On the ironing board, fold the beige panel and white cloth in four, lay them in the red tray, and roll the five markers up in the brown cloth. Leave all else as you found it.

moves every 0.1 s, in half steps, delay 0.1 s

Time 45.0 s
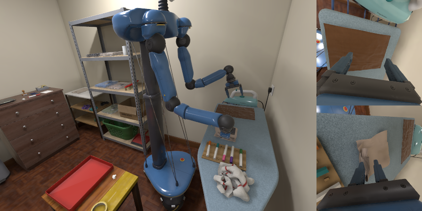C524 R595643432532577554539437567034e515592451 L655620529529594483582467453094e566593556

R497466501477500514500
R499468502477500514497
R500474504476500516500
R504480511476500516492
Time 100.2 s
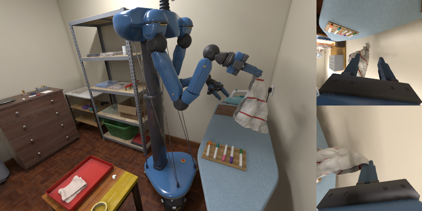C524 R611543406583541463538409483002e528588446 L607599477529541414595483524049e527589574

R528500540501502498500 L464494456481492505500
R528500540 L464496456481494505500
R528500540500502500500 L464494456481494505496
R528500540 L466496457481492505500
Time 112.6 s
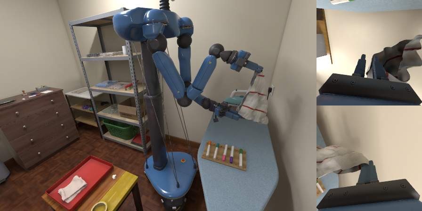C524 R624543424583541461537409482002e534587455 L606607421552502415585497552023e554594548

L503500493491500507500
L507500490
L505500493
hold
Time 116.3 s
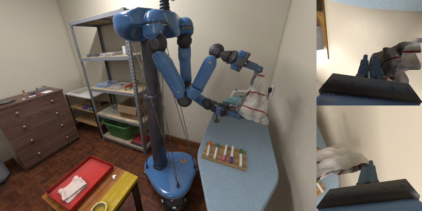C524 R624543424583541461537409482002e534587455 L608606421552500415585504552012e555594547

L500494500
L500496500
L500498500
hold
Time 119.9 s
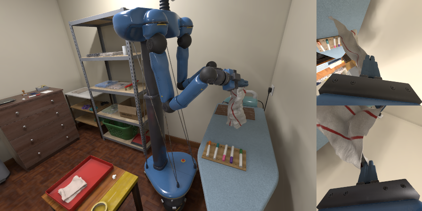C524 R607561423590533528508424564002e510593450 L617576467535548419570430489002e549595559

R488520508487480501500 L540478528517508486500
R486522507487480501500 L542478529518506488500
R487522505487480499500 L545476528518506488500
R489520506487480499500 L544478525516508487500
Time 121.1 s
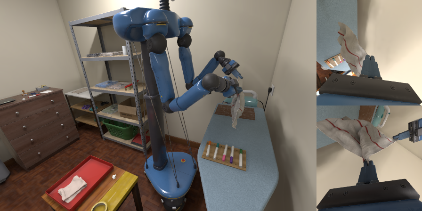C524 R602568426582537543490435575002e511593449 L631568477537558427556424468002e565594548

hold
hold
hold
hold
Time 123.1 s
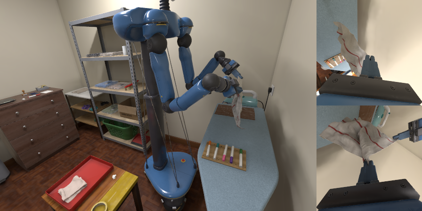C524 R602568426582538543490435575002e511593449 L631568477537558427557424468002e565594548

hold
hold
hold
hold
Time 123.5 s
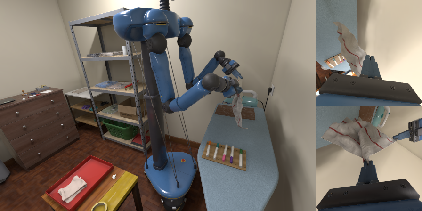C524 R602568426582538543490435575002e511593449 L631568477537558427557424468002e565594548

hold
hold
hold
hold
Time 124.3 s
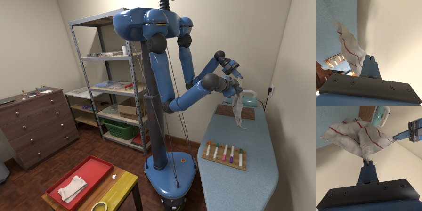C524 R602568426582538543490435575002e511593449 L631568477537558427557424468002e565594548

hold
hold
hold
hold
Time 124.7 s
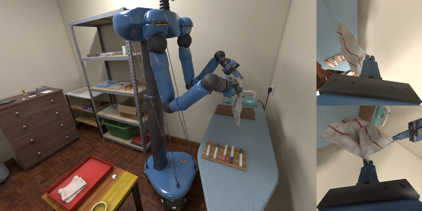C524 R602568426582538543490435575002e511593449 L631568477537558427557424468002e565594548

hold
hold
hold
hold
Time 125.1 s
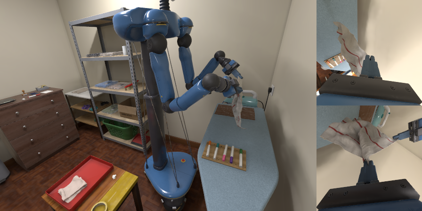C524 R602568426582538543490435575002e511593449 L631568477537558427557424468002e565594548

hold
R500500500507502503500 L500500500
R500500500516504509500
R500500500523508512500 L500502500
R500500500529510514500
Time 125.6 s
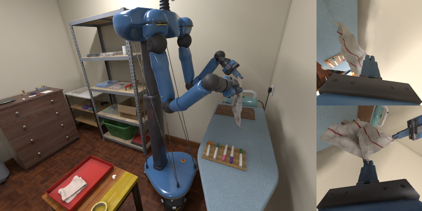C524 R602568426581538544494430571002e511593448 L631568477537558427557424468002e565594548

R498500499530510517500
R498500499530510517500 L502500501
R500500500530510515500 L502502501
R500500500532508516500
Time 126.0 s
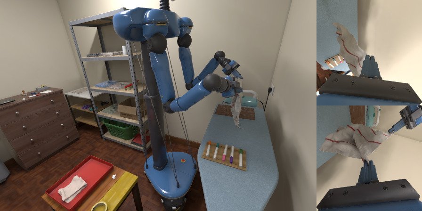C524 R602569426580537547510415552002e512592447 L632569477536558427557424468002e565594548

R500500500531508518500 L500502500
R500502500530510517500 L502502501
R500502500530510515500
R500500500530510515500 L502500501
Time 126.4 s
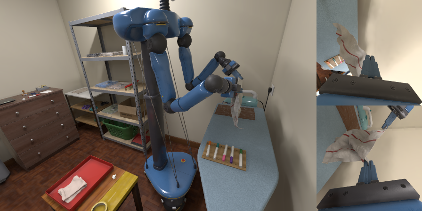C524 R602569425579536549522408532002e512592446 L632569477536558427557424468002e564594548

R501500498530510517500
R501502498530510517500 L500502500
R500502500530510517500 L502502501
R500500500529510519500 L502502501
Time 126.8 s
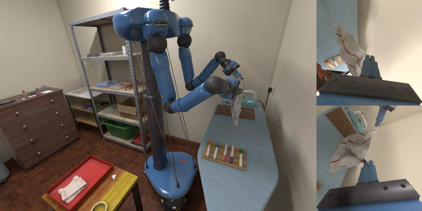C524 R602569425578535552536407508002e512592446 L632569477537558427557424468002e564594548

R501500498529508519500
R501500498529508519500 L502502501
R498502499528508521500 L502502501
R498502499528510521500 L502502501
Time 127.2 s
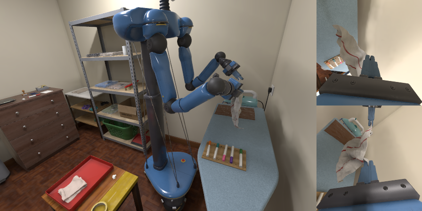C524 R603569425577534554549414485002e513592445 L633570477537558427557424468002e564594548

R501502498528510521500 L501502503
R501502498528508521500 L501502503
R500502500529508519500 L502502501
R500502500529510519500 L502502501
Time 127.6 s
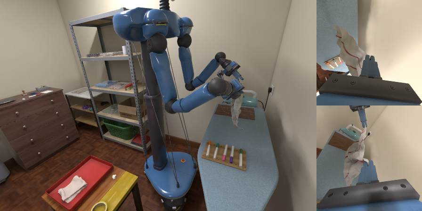C524 R603570425575535556560429464002e514591443 L633570477536558427556424468002e564594549

R501502498528510521500 L502502501
R501502498528508521500 L502502501
R500502500528508521500 L502502501
R500504500528508521500 L501502503
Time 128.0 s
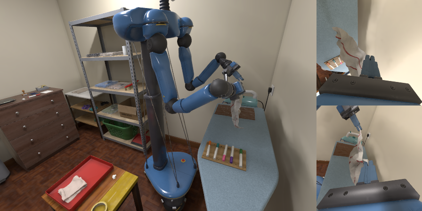C524 R603571424574534559567449446002e515591443 L634571477536558427557424468002e564594549

R501504498528508521500 L501502503
R501502498527510523500 L502502501
R500502500527510523500 L502504501
R500502500527508523500 L502504501
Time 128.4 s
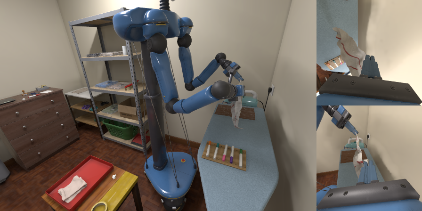C524 R603572424572533561569473433002e515591442 L634572478536558427557424468002e564594549

R501502498525508522500 L502502501
R501502498525508524500 L501502503
R500504500527508524500 L501504503
R500504500527508523500 L502504501
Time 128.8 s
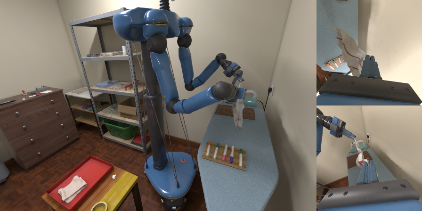C524 R603572424570533563566503425002e517590441 L635572478537558427557424468002e563594549

R500504500525508522500 L502504501
R501504498527508524500 L501504503
R501504498527508524500 L501504503
R501502498525508522500 L502504501
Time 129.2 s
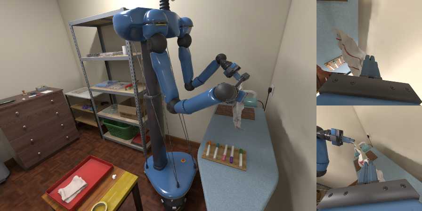C524 R603573424568533565560527424002e517590440 L635573478537558427556424468002e563594550

R500504500525508522500 L502504501
R500504500525508522500 L502504501
R500502500521508518500 L502502501
R500502500514506513500 L501500503
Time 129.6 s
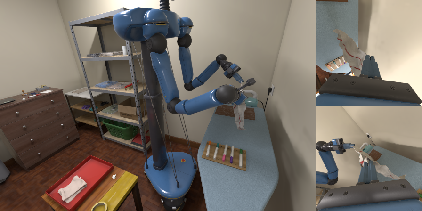C524 R604574423567531568548551429002e518590439 L635575478536558427557424468002e562594550

hold
L500500500
hold
hold
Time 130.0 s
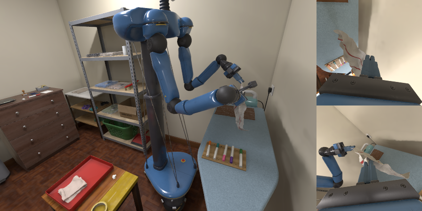C524 R604575423567531568543558431002e517590439 L636575479536558427557424468002e562594550

hold
hold
hold
R492500503502500501500 L494500508498502499500
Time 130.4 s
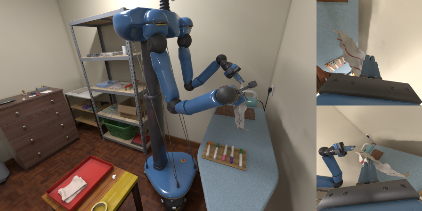C524 R604575423567531568543558431002e517590439 L636575478537558427557424468002e562594550

R485502509503500503500 L488502517496504498500
R477504514505502504500 L483504525493506495500
R471506518506502502500 L477506529492506494500
R467508521506500502500 L474506530491508496500
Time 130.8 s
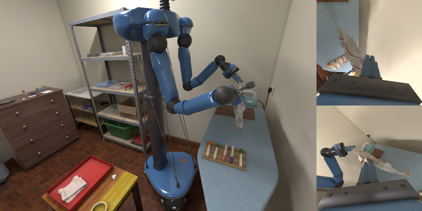C524 R601575425567531568542560432002e515591441 L634575482535556425554422468002e558595553

R466508518506500502500 L472506529493508497500
R469508517505502504500 L474508526493508497500
R469508517505502504500 L475508524493506495500
R468508519 L475510524493506495500
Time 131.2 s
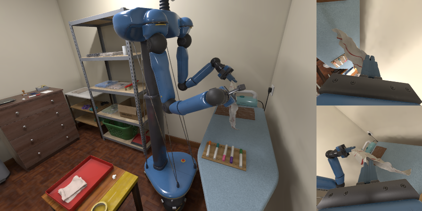C524 R594577429567529568539564434002e510593447 L628577488532550419550419470002e548595557

R468508519504500502500 L472510525494506498500
R468510519506500502500 L470508524494506498500
R468510519 L470508524494506498500
R468510519504502502500 L470510524493504497500
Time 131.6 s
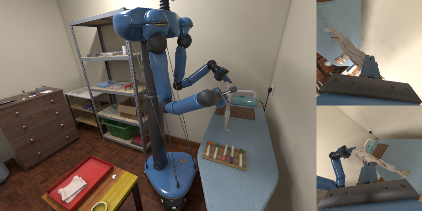C524 R587579433567528569538567436002e505594453 L621579493530545416547416472002e537593559

R469510517503502503500 L473512523493504495500
R475508513503500503500 L478508517497504497500
R482504507 L484506511498504499500
R491502501502500501500 L493504506
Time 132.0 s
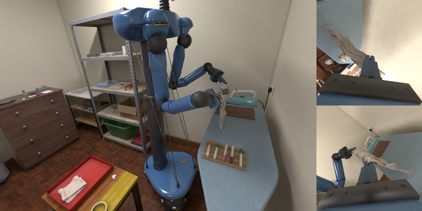C524 R580581437567528569536569437002e500595459 L615581498529541413544414474002e527591559

hold
hold
R501500498
hold
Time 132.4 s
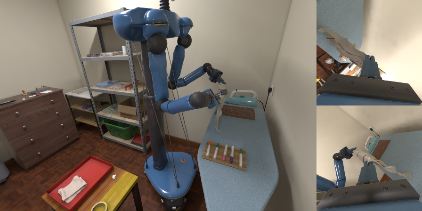C524 R579582438566527569536570438002e500595459 L614582498527540413544414474002e526591559

hold
hold
hold
hold
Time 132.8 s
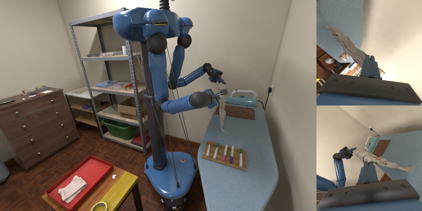C524 R579582438566527570536570438002e500595459 L614582498528540413544414474002e526591559

hold
R499500497
hold
hold
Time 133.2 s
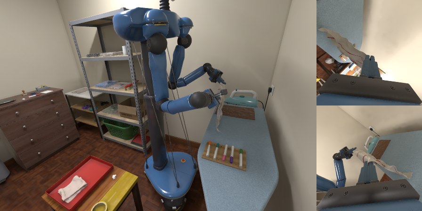C524 R579582438566527570536570438002e500595459 L614582498527540413544414474002e526591559

hold
hold
hold
hold
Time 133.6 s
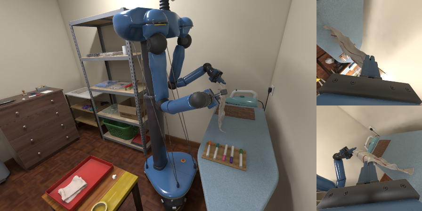C524 R579582438566527570536570438002e500595460 L614582498527540413544414474002e526591559

hold
hold
hold
hold
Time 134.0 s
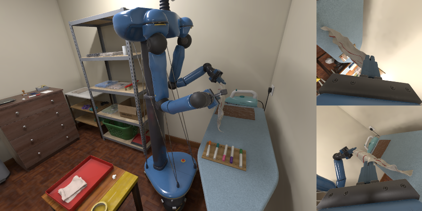C524 R579582438566527570536570438002e500595460 L614582498527540413544414474002e526591559

hold
hold
hold
hold
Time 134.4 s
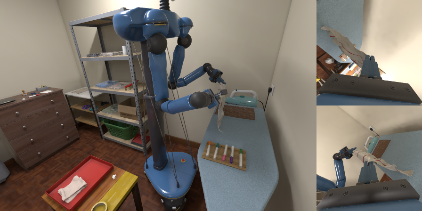C524 R579582438566527570536570438002e500595460 L614582498527540413544414474002e526591559

hold
hold
hold
hold
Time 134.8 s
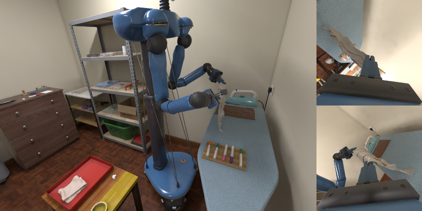C524 R579582438566527570536570438002e500595460 L614582498527540413544414474002e526591559

hold
hold
R507506494 L508506497
R516514489499500502500 L517512492502498501500
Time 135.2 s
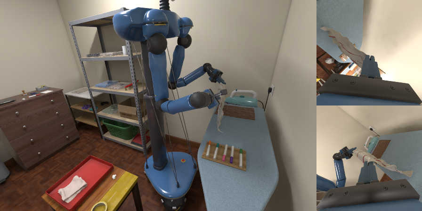C524 R579582438566527570536570438002e500595460 L614582498527540413544414474002e526591559

R524520484 L524520484505498504500
R532524481499500502500 L528524480507498505500
R533528479498500504500 L532528481507498505500
R530530480 L531530483505498504500
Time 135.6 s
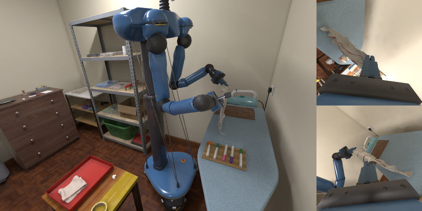C524 R585587435566529570535570438002e503594455 L620586495528544414546416472002e532593560

R528530481498500504500 L529530484505498504500
R527530483 L526530485507498505500
R526530485498500504500 L526530485507498505500
R527532483498498504500 L528532486506496507500
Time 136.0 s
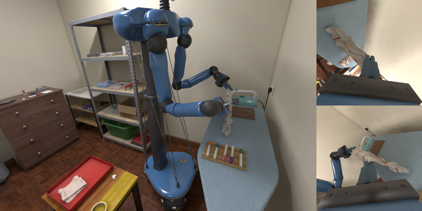C524 R590592431565530570534570438002e506594452 L625592491527547416549419470002e537593560

R528530481498498504500 L529530484506496507500
R527530483 L529530484507498505500
R527530483498500504500 L529530484507498505500
R527530483 L526530485505498504500
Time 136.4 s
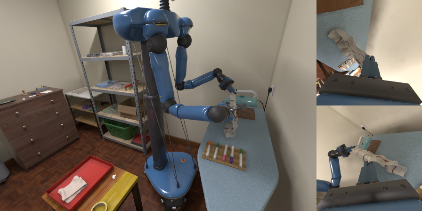C524 R597599428563532571534571438002e510593448 L631599488526552419554422467002e544594558

R528530481498500504500 L526530485505498504500
R529530482 L529530484507498505500
R529530484498500504500 L529530484507498505500
R529528482 L530528485507496505500
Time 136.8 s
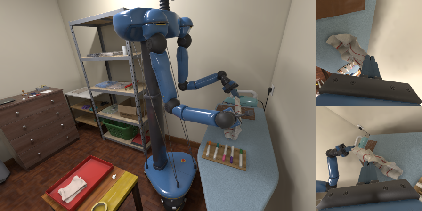C524 R604607424562534571532571437002e516591442 L638607484525557422558426465002e552595556

R529528482498498504500 L529526482504496506500
R529526482 L529526482504498506500
R530524480498500504500 L531524483507498505500
R530522480498500504500 L531522483507498505500
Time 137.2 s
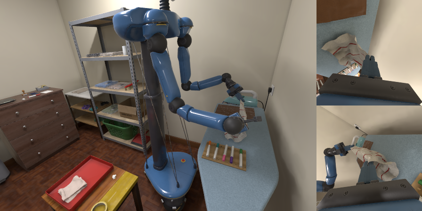C524 R610613420560536571531571437002e521588438 L644613480525560424561430464002e557595554

R533520479 L532520481507498505500
R533520479498500504500 L534520482507498505500
R533518479 L535518480507498505500
R535518478498498504500 L535518480507496505500
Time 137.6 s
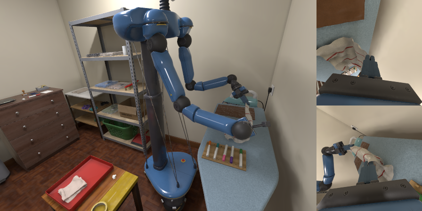C524 R617617416559538571530572437002e528584431 L652617476523565427564434461002e566594550

R535518478498498504500 L535516480506496507500
R534514477498500504500 L535514480506498507500
R528510481 L529510484505498504500
R518506488497500501500 L519506491504498502500
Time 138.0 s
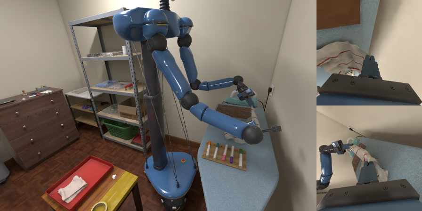C524 R625621411557540572529572437002e537576424 L660621471521569431568439460002e575591545

R509504495 L508502497
R500500500499500502500
R497498501
hold
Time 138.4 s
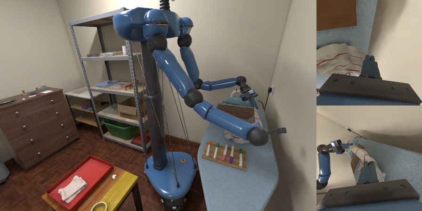C524 R627622409557541571528572436002e540573421 L662622470521570432569440459002e578590544

hold
hold
L502500501
hold
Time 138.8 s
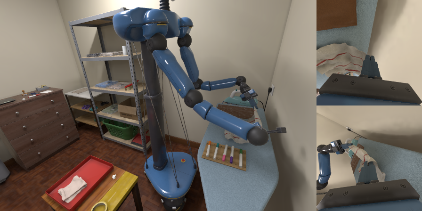C524 R627622409557541571528572436002e540573421 L662622470522570432569440460002e578590544

hold
L499500502
hold
hold
R494500504498502504500 L491500505
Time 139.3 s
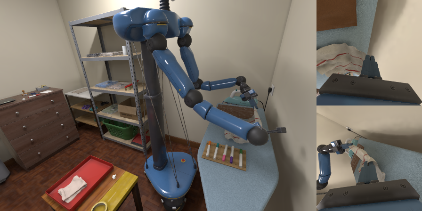C524 R627622409557541571528572436002e540573421 L662622470522570432569440460002e578590544

R487502510499502508500 L483500510
R478502517499504513500 L473502512500498500500
R472504520497504516500 L467504516501498498500
R470506520497504516500 L464506517
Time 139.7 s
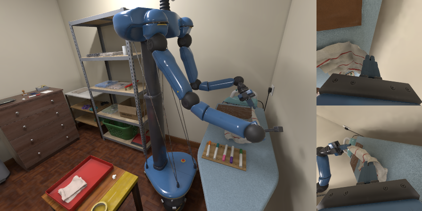C524 R624623412555546570521573435002e536577425 L658623472522570432569440460002e574592545

R471508518498504514500 L466508518501500498500
R471512516498504514500 L469512517503498499500
R473514517498504514500 L471516518
R473516517499504513500 L471518518
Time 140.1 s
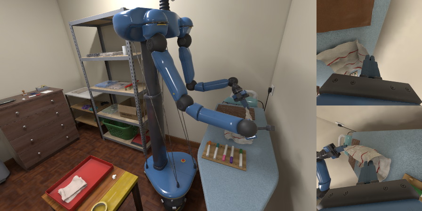C524 R617625416551554567510573433002e531583431 L651625476524571434569439460002e566594549

R471518516499504513500 L469518517501500498500
R471520516499504513500 L469518517501498498500
R473520517499504513500 L471520518501498498500
R476520516498504514500 L471520516
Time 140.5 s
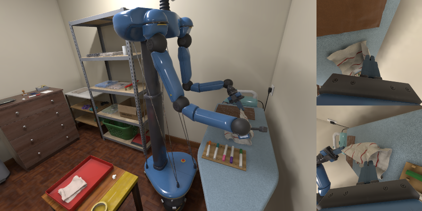C524 R610630420548560564500573432002e525587437 L643630480526571434568439460002e556595554

R477522514498504514500 L473520517501498498500
R476524516499502513500 L473522517
R476522516499502513500 L474524515
R477524514498504514500 L474524515503500499500
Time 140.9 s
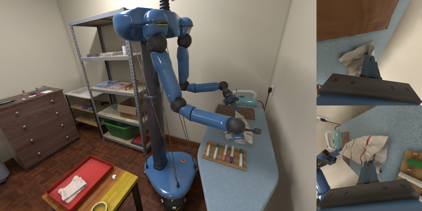C524 R605635423543565563491572431002e522589440 L638635484527571435568438461002e550595557

R477524512497504512500 L474524515503498499500
R477524514497504512500 L474524515501498498500
R477524514499504513500 L474524515
R477524514499504513500 L474526515
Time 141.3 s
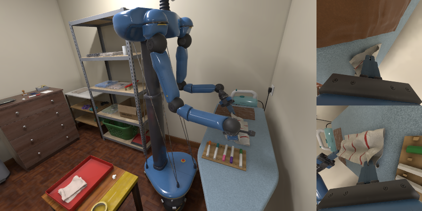C524 R600640426538570560482570431002e519590444 L632640487528571436568437461002e543594560

R477524514500502511500 L474524515501498498500
R483520510499502508500 L479518513
R488514508 L486512507
R494506504499500502500 L494506504
